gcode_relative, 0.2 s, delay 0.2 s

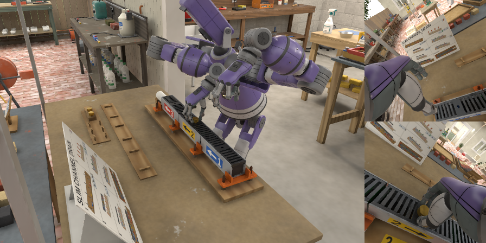R 381 97 133, 0 0 -100, 91 -42 1, 27, tips 15 24 125, 25 66 126, 6 67 126, -10 43 56. L 479 322 317, 0 0 -100, -99 17 0, 71, tips 15 -4 125, 24 -90 125, 6 -90 126, -10 -40 66. Base. Camera 1237 850 728, -63 -62 -47, -70 72 0

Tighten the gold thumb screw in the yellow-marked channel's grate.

T1 G91 G1 X-1.5 Y0.4 Z-0.1 A-0.2 B0.0 C24.0 S31.8
T1 M100 (ring) 0.0 0.4 3.0
T2 G91 G1 X0.0 Y0.0 Z0.0 A0.0 B0.0 C0.0 S71.7
